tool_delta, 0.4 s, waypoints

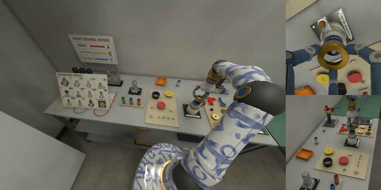R 420 526 461, 0 100 -1, -91 0 -41, 52, tips 0 -34 146, 29 16 146, -30 17 146. Base. Head 9 47. Camera 1562, 0 73 68, 100 0 0

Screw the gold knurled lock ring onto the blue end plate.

R500500504500500500485t500515495i482488493m519489492 B500500500 E499499
